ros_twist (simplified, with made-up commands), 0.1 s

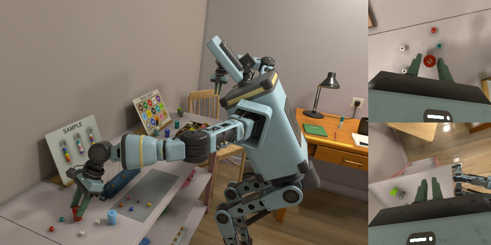R 380 -424 182, 1 -1 -100, -100 2 -1, 13. L 508 795 43, 19 40 -90, 90 -44 -1, 40. Base. Camera -43 1348 677, 32 -87 -38, -92 -37 8

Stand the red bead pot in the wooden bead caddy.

right_twist: {linear: {x: 0.000, y: 0.000, z: 0.000}, angular: {x: 0.00, y: 0.00, z: 0.00}}
right_gripper: {position: 0.013}
left_twist: {linear: {x: 0.000, y: 0.000, z: 0.000}, angular: {x: 0.00, y: 0.00, z: 0.00}}
left_gripper: {position: 0.028}
cmd_vel: {linear: {x: 0.000, y: 0.000}, angular: {z: 0.00}}
